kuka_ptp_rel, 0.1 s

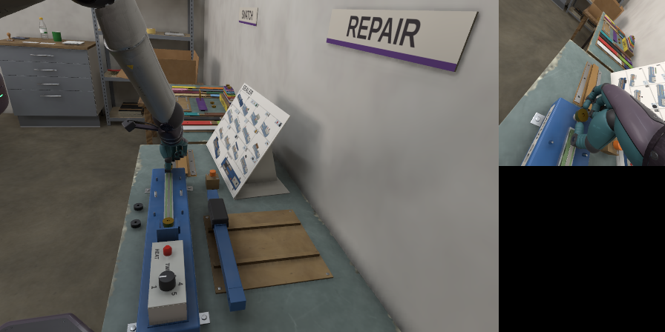R joints 14 76 37 93 4 13 -93, 486 222 67, 0 0 -100, 9 100 0, 16, tips 17 25 106, 17 69 108, 7 43 74, -10 40 66, -22 39 59. Torso joints 848. Base. Camera 497 -621 511, 25 86 -45, 97 -24 8

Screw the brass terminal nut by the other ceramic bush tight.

GRIP(9.6)
SET_thumb({thumb_x 0.0, thumb_y -2.0, thumb_z 0.0})
